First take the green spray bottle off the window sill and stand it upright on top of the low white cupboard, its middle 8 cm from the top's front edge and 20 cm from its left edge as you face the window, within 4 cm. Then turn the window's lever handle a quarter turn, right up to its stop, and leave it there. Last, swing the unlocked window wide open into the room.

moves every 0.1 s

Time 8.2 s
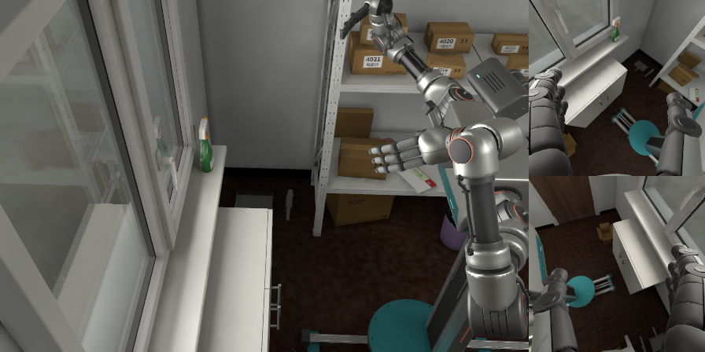C545 R580679583467564431407490535126t500425645i523574647m500574647r477574647e618717653 L577678453450561562578501562126t500576645i523426647m500426647r477426647e612709367

hold
B500500504
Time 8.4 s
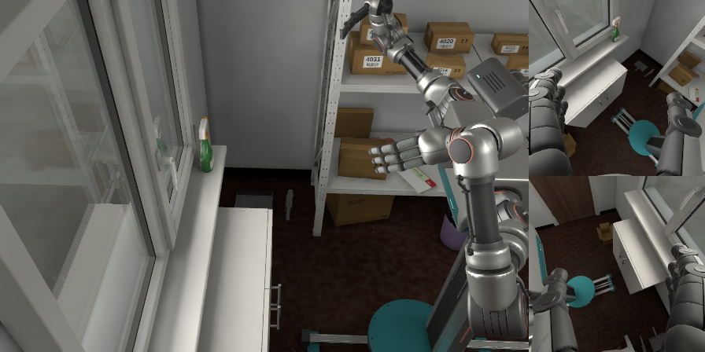C545 R580679583467564431407490535126t500425645i523574647m500574647r477574647e618717653 L577678453450561562578501562126t500576645i523426647m500426647r477426647e612709367

B499500515
B497500529
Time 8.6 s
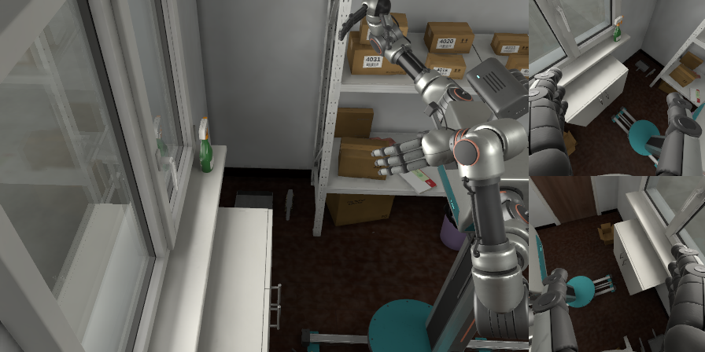C545 R578680581469564430406490532126t500425645i523574647m500574647r477574647e615717652 L579678450448561560576501564126t500576645i523426647m500426647r477426647e615709365

B496500543
B496500554
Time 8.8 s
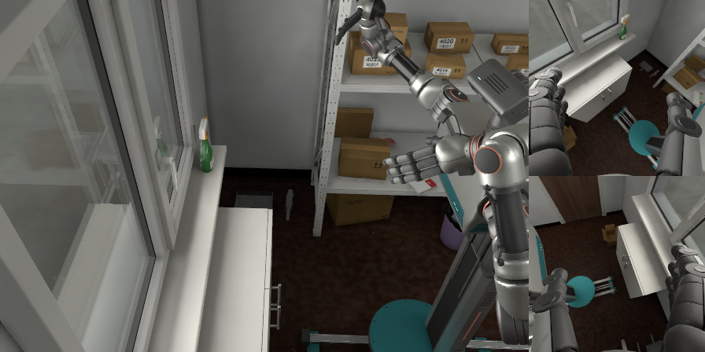C545 R574680573475564428404490525126t500425645i523574647m500574647r477574647e607717648 L585678443444561556571501570126t500576645i523426647m500426647r477426647e625709362

B495500563
B494501568
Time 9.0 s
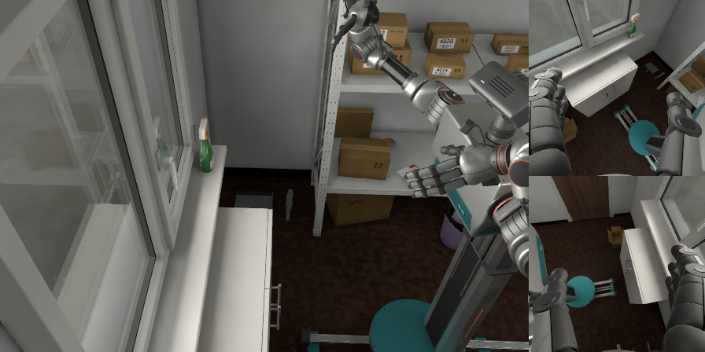C545 R570679565480564426402490518126t500425645i523574647m500574647r477574647e595717641 L591678436440561552566501575126t500576645i523426647m500426647r477426647e640709357

B494502571
B494501571
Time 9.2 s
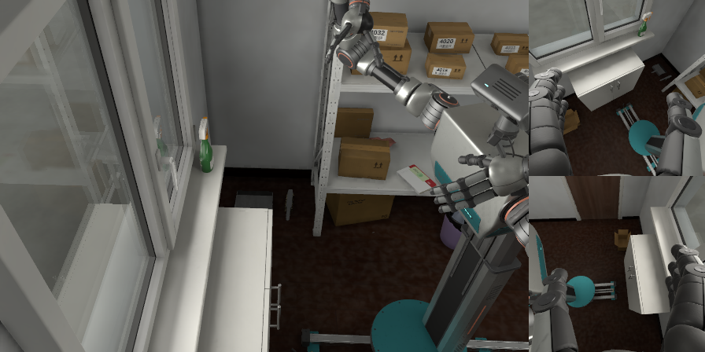C545 R565679549490564424401490504126t500425645i523574647m500574647r477574647e582717630 L603678424433561543555501583126t500576645i523426647m500426647r477426647e659709354

B495501567
B496502560
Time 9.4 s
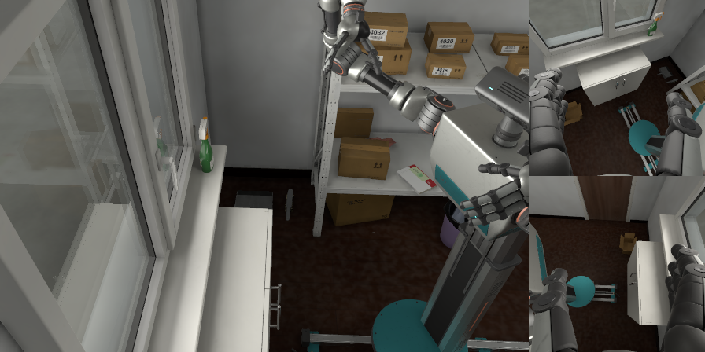C545 R563679540496564424401490497126t500425645i523574647m500574647r477574647e571717619 L611678418430560538548501588126t500576645i523426647m500426647r477426647e676709352

B496502551
B497501539
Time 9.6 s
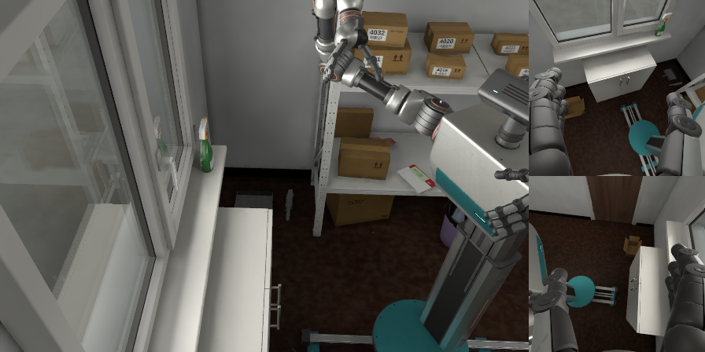C545 R562679528504565424401490487126t500425645i523574647m500574647r477574647e563717610 L621678412427560531540501592126t500576645i523426647m500426647r477426647e690709353

B498501526
B499501512
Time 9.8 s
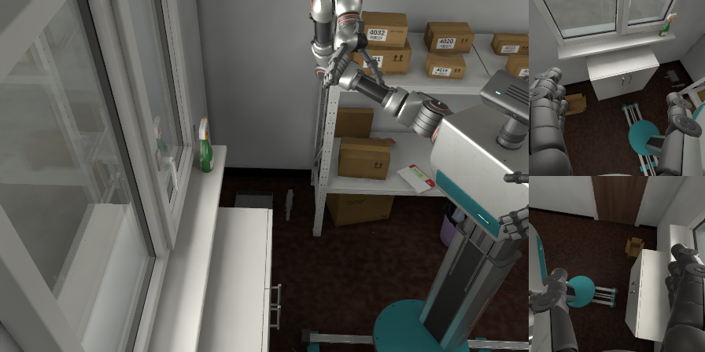C545 R562679524506565424402490484126t500425645i523574647m500574647r477574647e559717604 L625678410426560528536501593126t500576645i523426647m500426647r477426647e698709353

hold
hold
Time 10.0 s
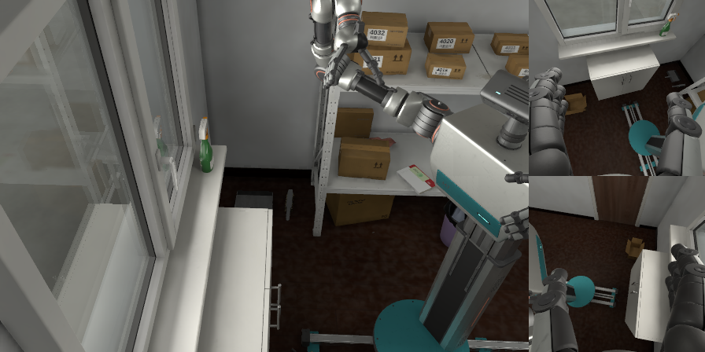C545 R562679524506564424402490484126t500425645i523574647m500574647r477574647e559717604 L625678410426560528536501593126t500576645i523426647m500426647r477426647e699709353

hold
hold
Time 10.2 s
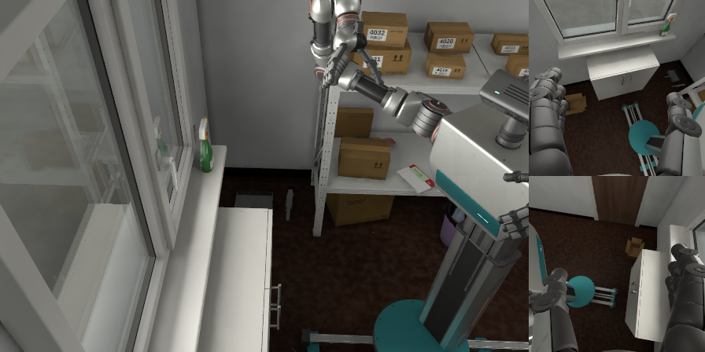C545 R561679525506564424402490484126t500425645i523574647m500574647r477574647e559717604 L625678410426561528537501593126t500576645i523426647m500426647r477426647e698709353

hold
hold
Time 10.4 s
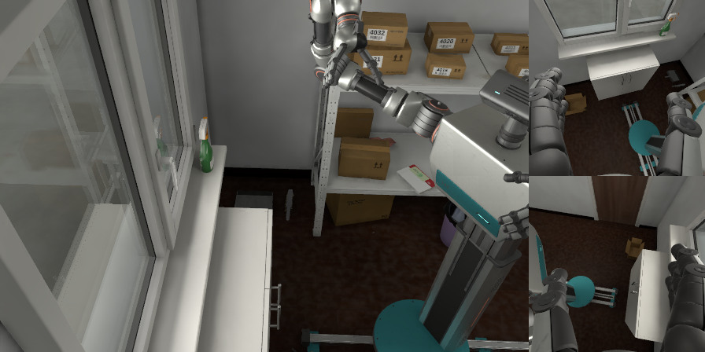C545 R561679524506564424402490484126t500425645i523574647m500574647r477574647e559717604 L625678410426561528537501593126t500576645i523426647m500426647r477426647e698709353

hold
hold
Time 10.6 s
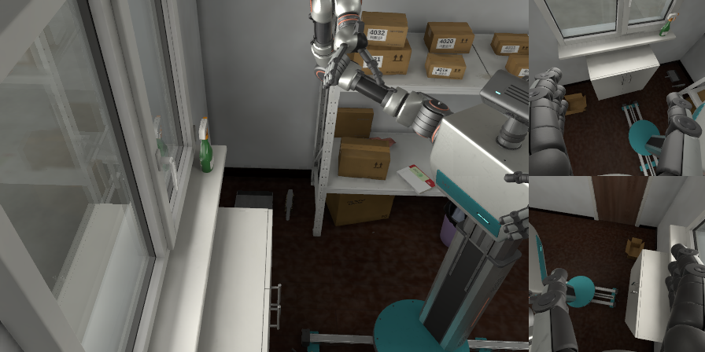C545 R562679524506564424402490484126t500425645i523574647m500574647r477574647e559717604 L625678410426561528537501593126t500576645i523426647m500426647r477426647e698709353

hold
hold
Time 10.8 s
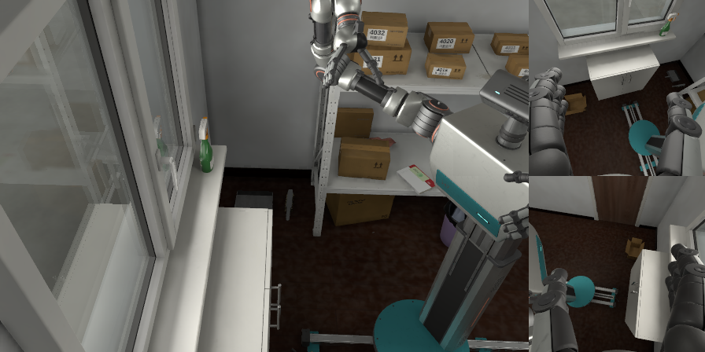C545 R561679524506564424402490484126t500425645i523574647m500574647r477574647e559717604 L625678410426561528537501593126t500576645i523426647m500426647r477426647e698709353

R500503500e500503500 L500503500e500503500
R500510500e500510500 L500510500e500510500
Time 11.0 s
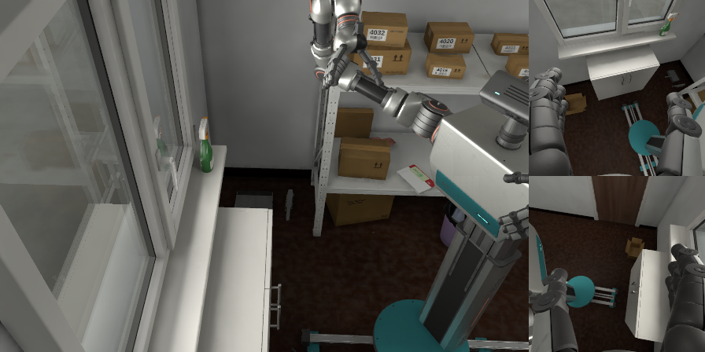C545 R561681524506564424402490484126t500425645i523574647m500574647r477574647e559718604 L625679410426561528537501593126t500576645i523426647m500426647r477426647e698709353

R500517500e500517500 L500517500e500518500
R500523500e500522501 L500523500e501523499
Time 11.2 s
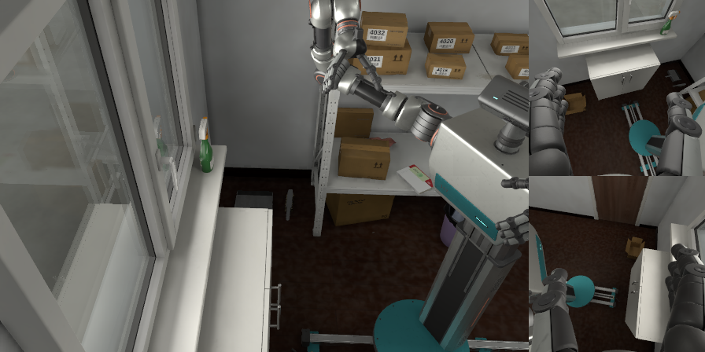C545 R562685524506564424402490484126t500425645i523574647m500574647r477574647e559722604 L625683410426561528537501593126t500576645i523426647m500426647r477426647e698713353

R500526500e501524503 L500526500e503524499
R499524500e501523502 L500524500e502523499
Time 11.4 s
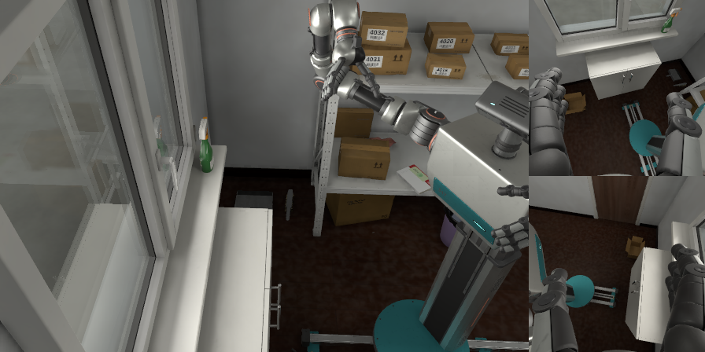C545 R561690524506564424402490484126t500425645i523574647m500574647r477574647e559727605 L625688410426561528537501593126t500576645i523426647m500426647r477426647e699718353

R500522500e500522500 L500521500e500522500
R500520500e499521499 L500520500e499521500
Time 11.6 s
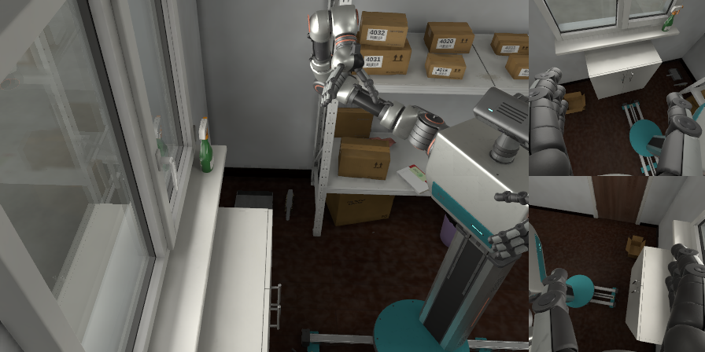C545 R561696524506564424402490484126t500425645i523574647m500574647r477574647e559732605 L625694410426561528537501593126t500576645i523426647m500426647r477426647e699723353

R500520500e500520499 L500520499e500521500
R500521500e500520500 L499521499e500521500
